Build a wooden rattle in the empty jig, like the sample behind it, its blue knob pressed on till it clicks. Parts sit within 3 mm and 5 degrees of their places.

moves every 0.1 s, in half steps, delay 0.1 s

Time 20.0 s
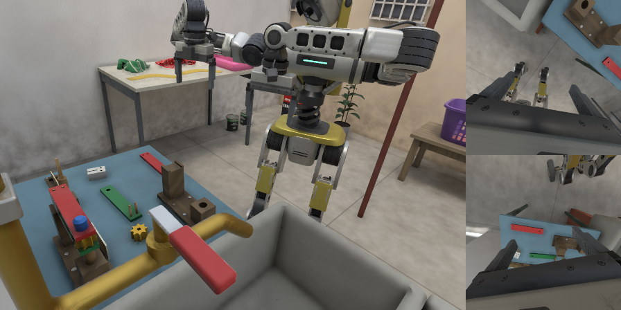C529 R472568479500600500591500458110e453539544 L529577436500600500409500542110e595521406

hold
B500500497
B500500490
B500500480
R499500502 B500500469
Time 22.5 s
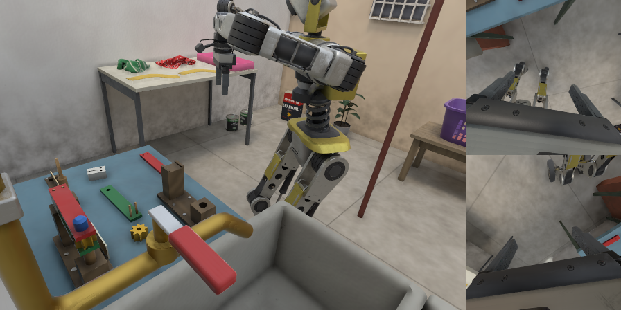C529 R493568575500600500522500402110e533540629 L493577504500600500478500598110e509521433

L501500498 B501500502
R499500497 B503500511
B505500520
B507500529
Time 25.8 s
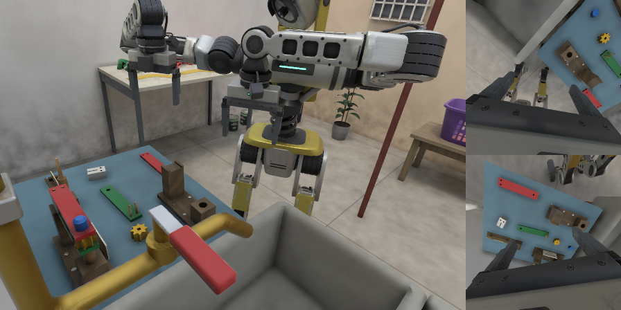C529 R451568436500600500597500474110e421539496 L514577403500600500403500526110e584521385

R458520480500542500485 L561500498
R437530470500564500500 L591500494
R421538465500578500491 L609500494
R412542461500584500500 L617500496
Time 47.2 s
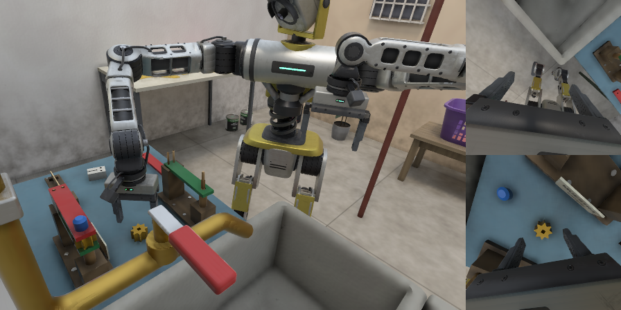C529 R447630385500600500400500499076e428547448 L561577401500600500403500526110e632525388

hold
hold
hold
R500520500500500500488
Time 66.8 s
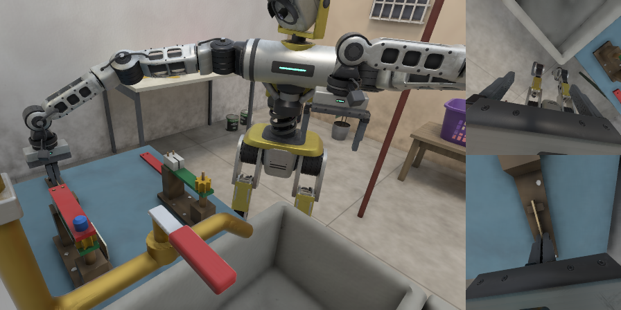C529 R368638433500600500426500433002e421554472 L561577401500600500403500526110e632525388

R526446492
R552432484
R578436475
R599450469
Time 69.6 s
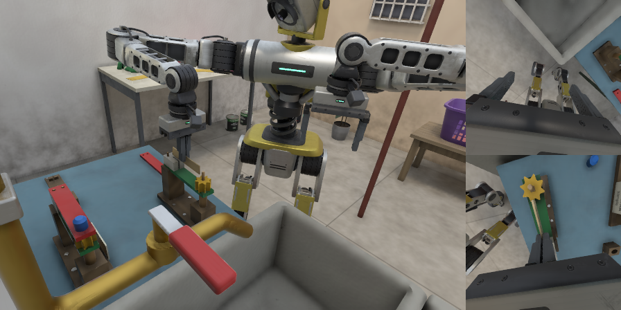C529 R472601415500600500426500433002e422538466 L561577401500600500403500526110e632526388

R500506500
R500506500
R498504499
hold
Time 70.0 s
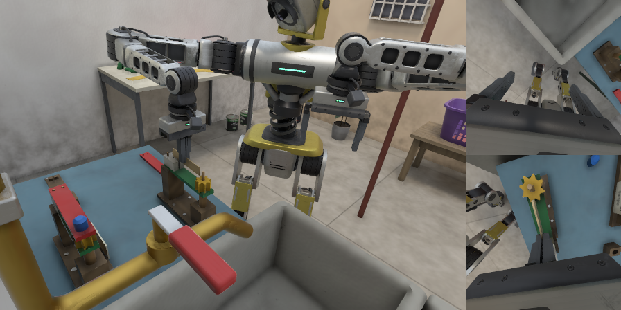C529 R472602415500600500426500433002e422538466 L561577401500600500403500526110e632526388

hold
hold
R502500501
hold
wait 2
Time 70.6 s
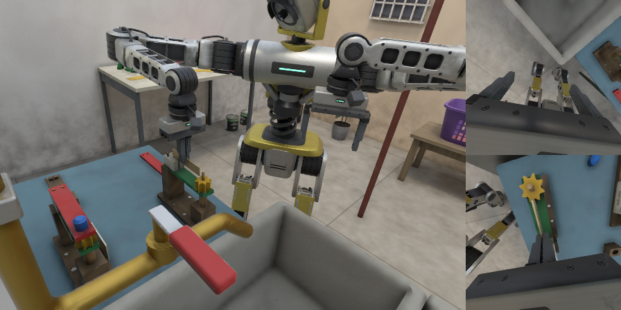C529 R472602415500600500426500433002e422538466 L561577401500600500403500526110e632526388

R500502500
R500506500
R500510500
R499512502
R500500500
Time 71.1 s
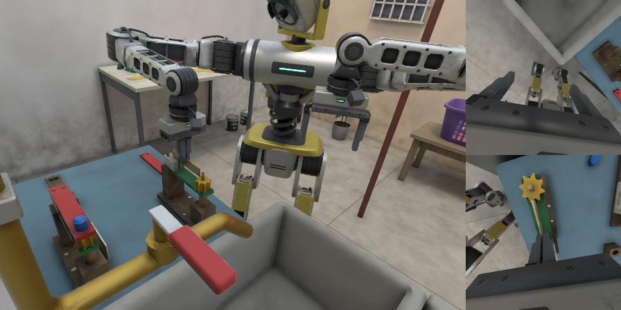C529 R472603415499600500426500433002e422538466 L562577401500600500403500526110e632526388

hold
hold
hold
hold
hold
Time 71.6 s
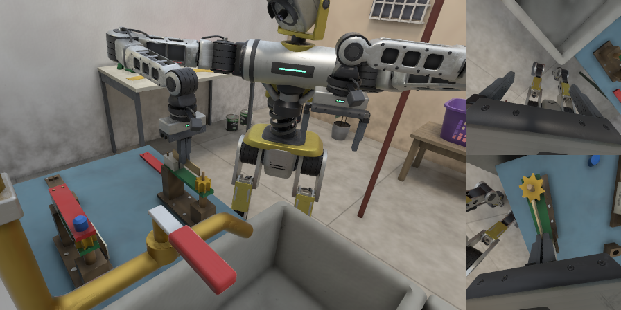C529 R472603415500600500426500433002e422538466 L561577401500600500403500526110e632526388

R500498500
hold
R498498499
hold
hold
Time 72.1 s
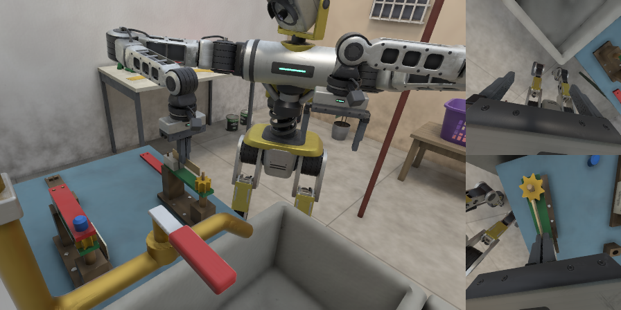C529 R472602415500600500426500433002e422538466 L561577401500600500403500526110e632526388

hold
R500502500
R500506500
R499508502
R499512502
R500500500
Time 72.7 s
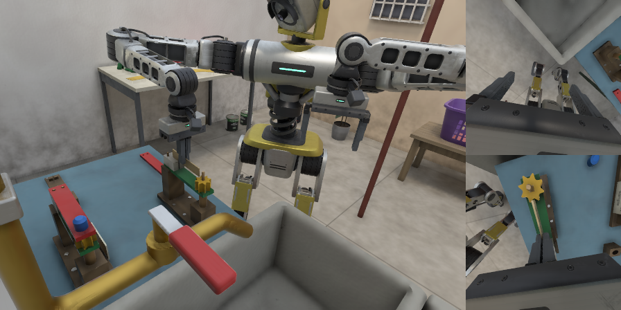C529 R472603415500600500426500433002e422538466 L562577401500600500403500526110e632526388

hold
hold
hold
hold
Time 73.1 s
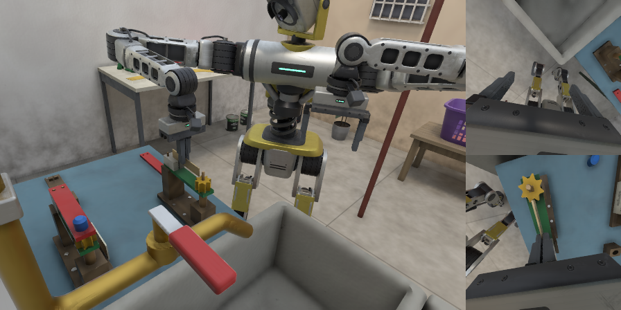C529 R472603415500600500426500433002e422539466 L561577401500600500403500526110e632526388

hold
R502500501
R504498502
hold
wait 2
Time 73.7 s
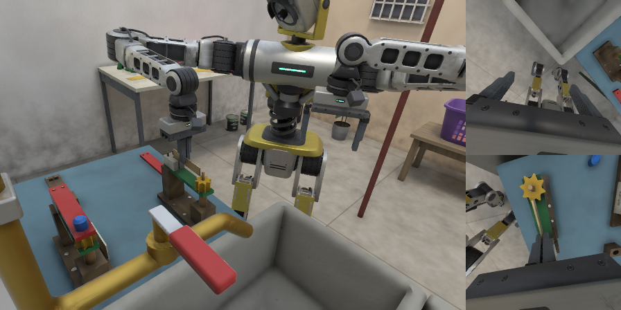C529 R473602415500600500426500433002e422538466 L561577401500600500403500526110e632526388

hold
R499500497
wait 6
R501500503
hold
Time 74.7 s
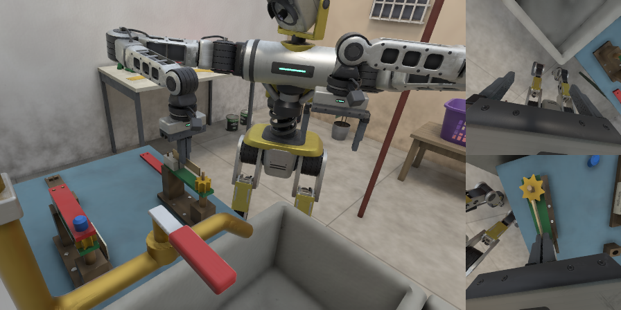C529 R473602415500600500426500433002e422538466 L561577401500600500403500526110e632526388

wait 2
R500502500
R500506500
R500510500
R500512500
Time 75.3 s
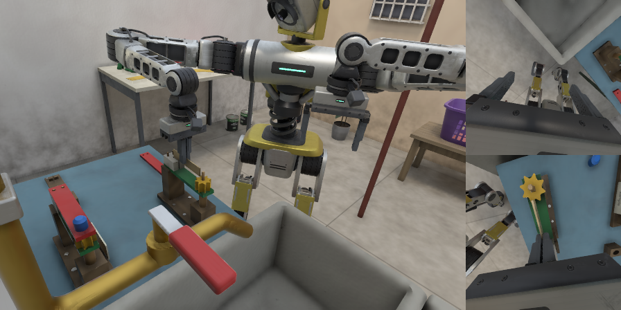C529 R473603415500600500426500433002e422539465 L562577401500600500403500526110e632526388

R500500500
hold
hold
hold
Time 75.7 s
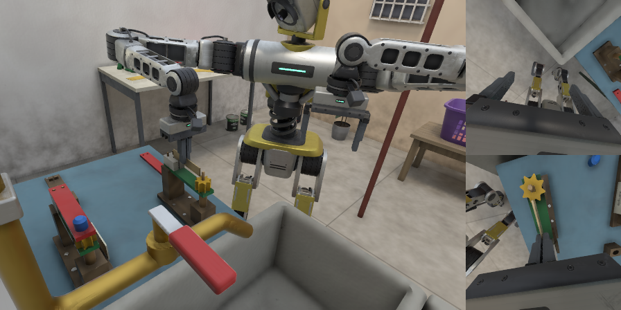C529 R473603415500600500426500433002e422539466 L561577401500600500403500526110e632526388

hold
hold
R501500498
R500498496
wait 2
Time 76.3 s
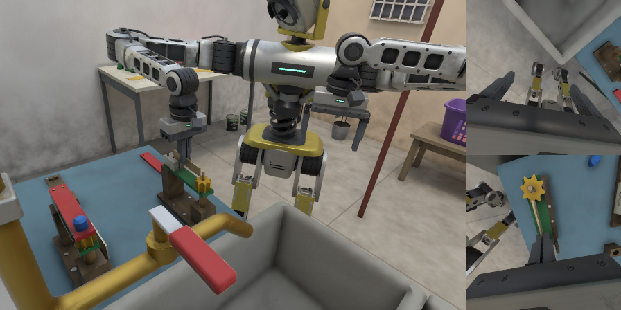C529 R473602415500600500426500433002e422539465 L561577401500600500403500526110e632526388

hold
R500502500
R500506500
R500510500
R499512502
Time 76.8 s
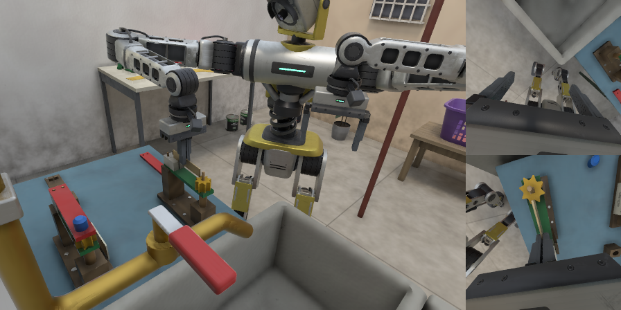C529 R473603414501600499426500433002e422539466 L562577401500600500403500526110e632526388

R498514504
R498516504
R500498500502500501500
hold
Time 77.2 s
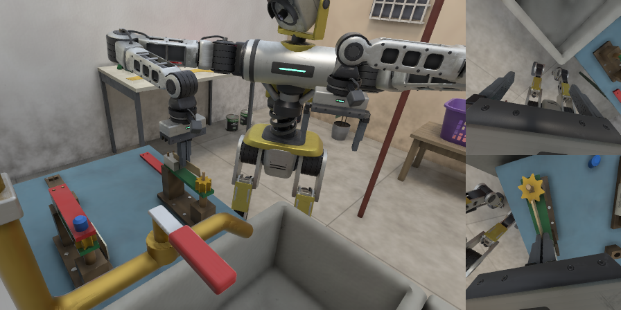C529 R473604415501600499426500433002e422539466 L561577401500600500403500526110e632526388

R501496498
hold
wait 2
R499496502502500501500
R497494501
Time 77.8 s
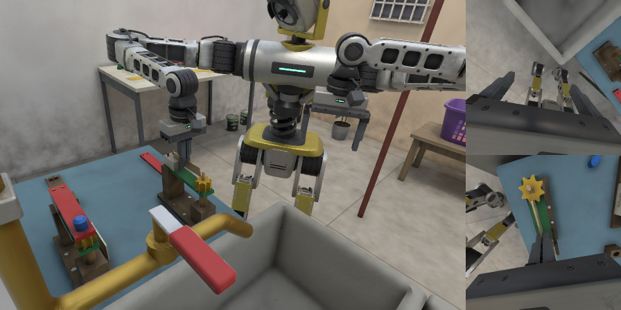C529 R473603415500600500426500433002e422539465 L561577401500600500403500526110e632526388

hold
hold
hold
R500502500
R500506500
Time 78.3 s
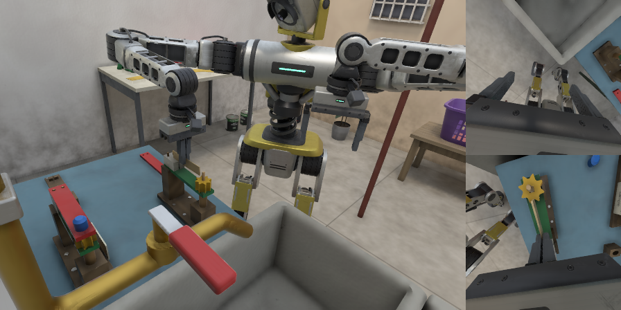C529 R473603415500600500426500433002e422539465 L561577401500600500403500526110e632526388

R500510500
R499510502
R499510502
R499512502
